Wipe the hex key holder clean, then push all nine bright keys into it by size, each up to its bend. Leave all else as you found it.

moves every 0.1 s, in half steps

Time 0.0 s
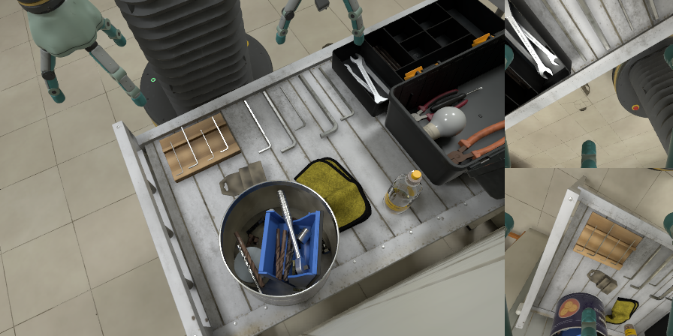C564 R428604346500600500592500539142t500418647i571541647m429541647e360552363 L519621385500600500408500461142t500582647i571459647m429459647e553559447

R498498502 L498498502
B504501501
B513503504
B524506508
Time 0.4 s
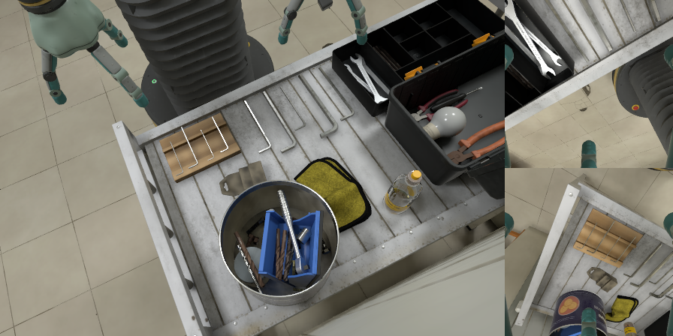C564 R430603344501600500592500540142t500418647i571541647m429541647e361552361 L521620384500600500408500461142t500582647i571459647m429459647e554559445

R506502495 B535508511
B542510512
B544510513
B540510512
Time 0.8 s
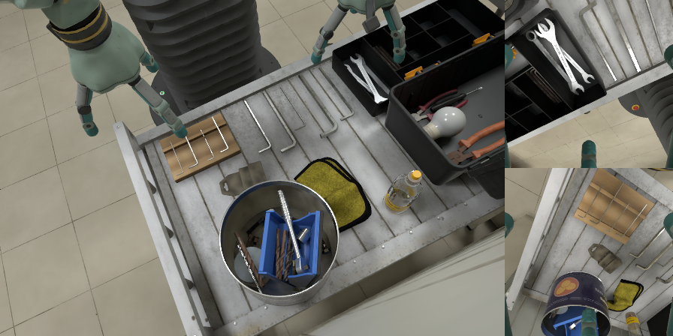C564 R447605328500600501590500543142t500418647i571541647m429541647e376552345 L536622371500600501410500457142t500582647i571459647m429459647e565559436

B534508510
B524506507
L497492506 B511503504
hold
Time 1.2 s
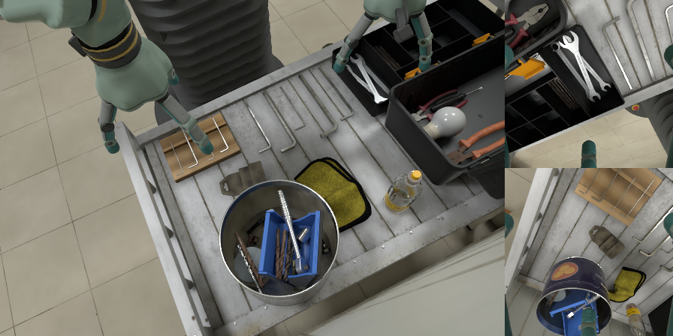C564 R455604322500600500590500544142t500418647i571541647m429541647e385552335 L544621367500600500410500456142t500582647i571459647m429459647e573559432

hold
hold
hold
hold
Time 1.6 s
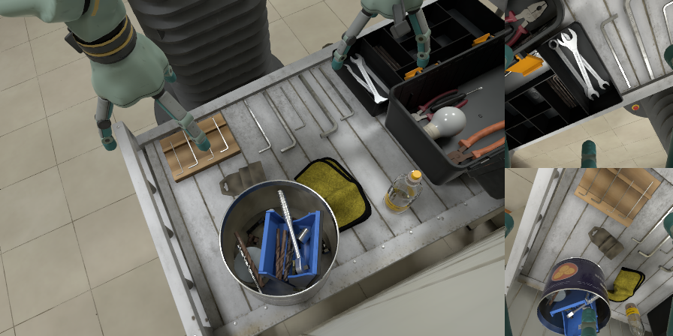C564 R454604323500600500590500544142t500418647i571541647m429541647e385552336 L543621368500600500410500456142t500582647i571459647m429459647e573559431

hold
hold
hold
hold
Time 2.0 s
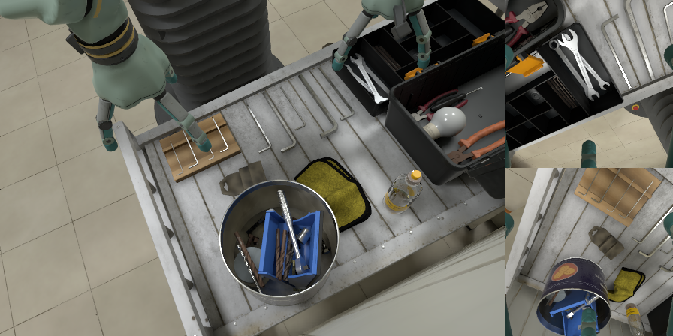C564 R454604323500600500590500544142t500418647i571541647m429541647e385552336 L543621368500600500410500456142t500582647i571459647m429459647e573559431

hold
hold
hold
R498496502e504504500 L498496502e498504496
Re506506499 Le500508496
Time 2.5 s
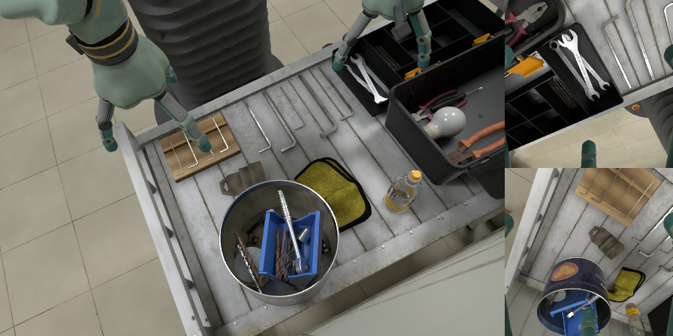C564 R454604323500600500590500544142t500418647i571541647m429541647e385552336 L543621367500600500410500456142t500582647i571459647m429459647e573559431

Re506510501 Le498512496
Re506514501 Le498516496
Re508514501 Le498516496
Re508514501 Le498516496
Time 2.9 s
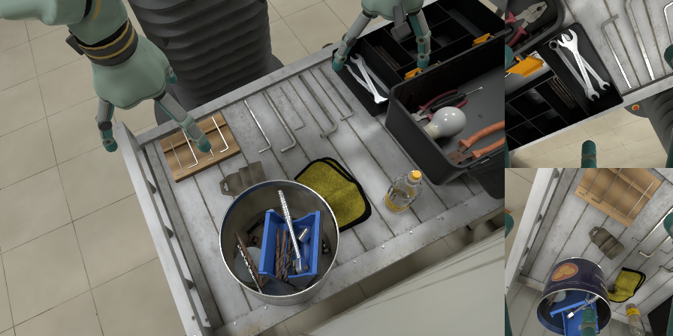C564 R454604323500600500590500544142t500418647i571541647m429541647e386554336 L543621368500600500410500456142t500582647i571459647m429459647e573561431

Re508514501 Le498516496
Re508514501 Le498516496
R500498502e508512501 Le498514496
L498498502
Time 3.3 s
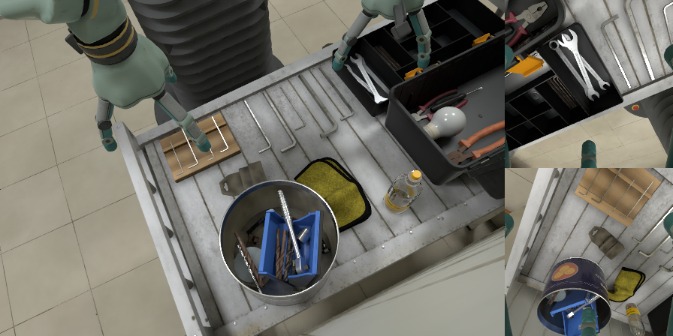C564 R454604323500600500590500544142t500418647i571541647m429541647e386556336 L543621368500600500410500456142t500582647i571459647m429459647e573563432

hold
hold
R498498502
hold
hold
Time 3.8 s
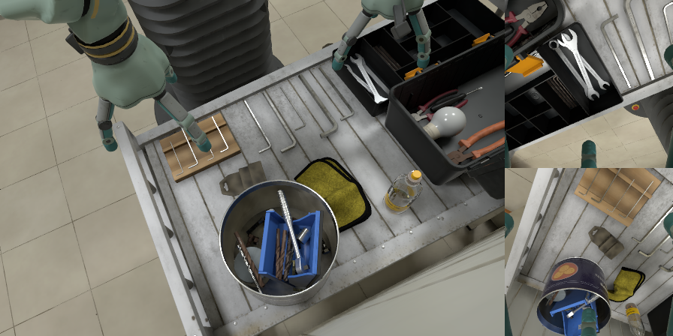C564 R454604323500600500590500544142t500418647i571541647m429541647e386557336 L543621368500600500410500456142t500582647i571459647m429459647e573564431

R502502504500494500500t500505500i496498500m504498500 L500498498500494500500t500495500i495503500m505503500
R509506505500488498500t500512500i490494500m510494500 L497498494500486500500t500488500i489506500m511506500
R521514506500478496500t500511500i490494500m510494500 L495496486498474502500t500488500i490506500m510506500
R529520507500470496500t500509499i491495499m509495499 L492496481498466502500t500491500i491505500m509505500
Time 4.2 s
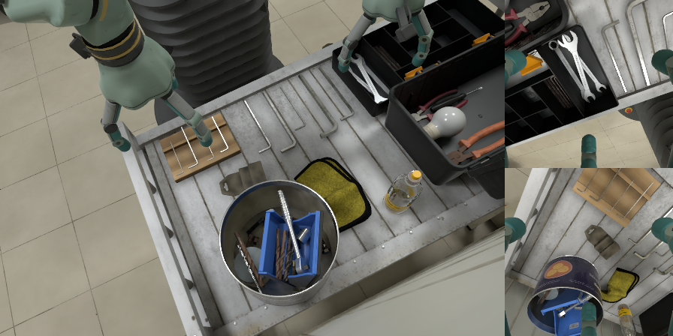C564 R457605323501600500585499552124t500430647i561535647m439535647e387557336 L543621366499600500415499447124t500570647i560465647m440465647e572564431

R535524509498462496500t500506500i491495500m509495500 L492494477498458502500t500494500i490506500m510506500
R537526510497460494500t500505500i490494500m510494500 L491494475498456502500t500495500i490506500m510506500
R537526510499458494500t500506500i490494500m510494500 L492494477496454502500t500495500i491505500m509505500
R537524510499458494500t500507500i490494500m510494500 L492494477496454502500t500493500i490506500m510506500
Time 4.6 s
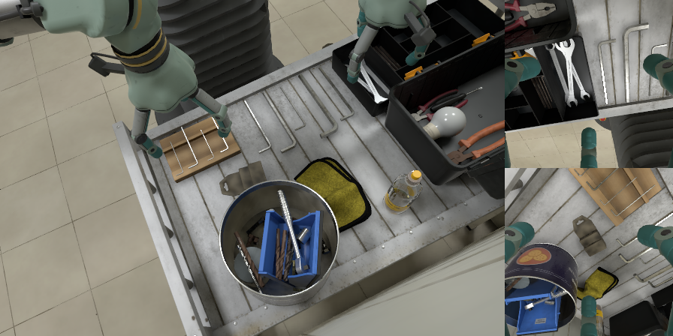C564 R463610325504600500570497571101t500437647i549528647m451528647e391560336 L541620361498600498433497426102t500563647i549472647m451472647e571566427

R537526508499458494500t500508500i490494500m510494500 L492494477496454502500t500492500i490506500m510506500
R539526510499458494500t500508500i491495500m509495500 L492494477498456502500t500492500i490506500m510506500
R539528510499458494500t500508500i496498500m504498500 L491494475498456502500t500492500i490506500m510506500
R539528510497458494500t500508500i497498500m503498500 L491494475498456502500t500491500i489506500m511506500
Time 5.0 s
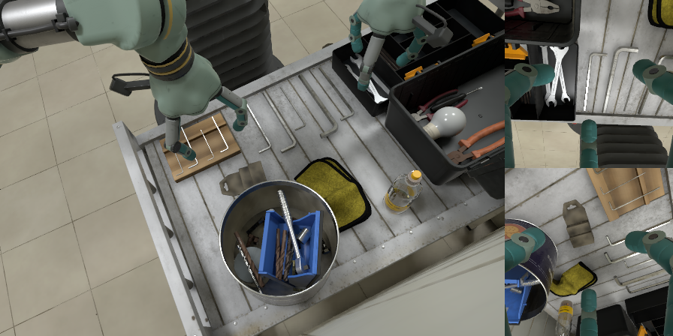C564 R470615326507600501549495587081t500447647i540523647m460523647e396563335 L540619357497600496455496411076t500553647i537479647m463479647e569567424

R539530510497460494500t500509500 L491496475498454502500t500491500i489506500m511506500
R539532508497462494500t500504499i490494498m510494498 L490494477496454502500t500489500i495503500m505503500
R531544507500468496500t500502500i499500500m501500500 L490494477496454502500t500488500i496503500m504503500
R523558506500476496500t500501500 L492494477498456502500t500488500
